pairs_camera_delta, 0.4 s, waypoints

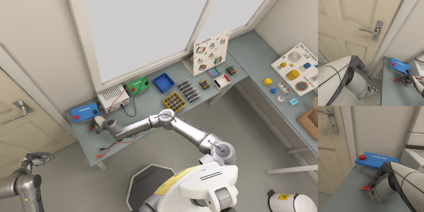R -465 149 1208, -61 54 58, -46 -84 29, 0, tips 17 41 133, 18 63 135, 7 47 75, -11 43 66. L -564 256 895, 47 -1 88, 83 33 -44, 10, tips 15 -32 134, 16 -69 135, 7 -46 79, -11 -43 71. Base. Camera 2029, 18 -41 -89

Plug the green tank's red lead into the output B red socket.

R: position x=+52 y=-17 z=-38 rotation rx=-5.8 ry=+2.4 rz=+9.4 thumb thumb_x=+4 thumb_y=+34 thumb_z=-18 index index_x=+6 index_y=-36 index_z=-20 middle middle_x=+0 middle_y=+0 middle_z=-4 ring ring_x=+0 ring_y=+1 ring_z=-5 | L: position x=+0 y=+0 z=+0 grip=-1 thumb thumb_x=+0 thumb_y=+0 thumb_z=+0 index index_x=+0 index_y=+1 index_z=+0 middle middle_x=+0 middle_y=+0 middle_z=+0 ring ring_x=+0 ring_y=+0 ring_z=+0 | base forward=+0 left=+0 turn_left=+0.0
